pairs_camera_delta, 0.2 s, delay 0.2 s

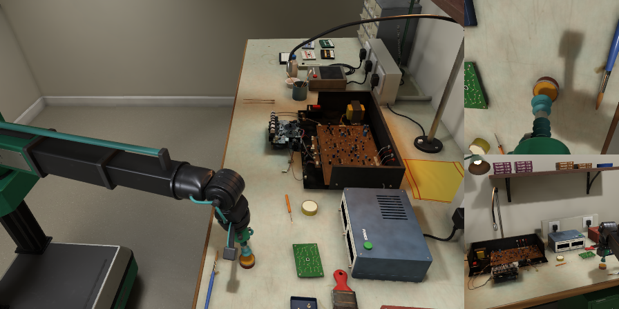R 34 227 806, 25 81 53, -96 27 4, 40. Camera 721, -6 -78 -62

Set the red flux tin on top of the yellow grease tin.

position x=+1 y=+20 z=+16 rotation rx=+4.8 ry=-7.2 rz=+8.6
